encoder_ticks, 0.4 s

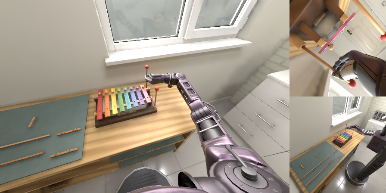R joints 48 33 -27 58 129 -69 -172, 639 -155 178, 83 56 -1, -56 83 1, 3, tips 12 32 104, 20 47 105, 5 48 104, -8 35 48, -18 34 44. Torso joints 613. Base. Head -13 47. Camera 128 -20 554, 66 -15 -73, -22 -97 0
2591,2423,1744,2703,3517,1259,89,3,12,32,104,20,47,105,5,48,104,-8,35,48,-18,34,44,613,0,0,2048,1901,2585

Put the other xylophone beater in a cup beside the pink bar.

2594,2426,1744,2712,3516,1262,100,0,13,38,102,19,44,104,5,45,103,-8,35,48,-18,34,44,613,0,0,2048,1902,2585
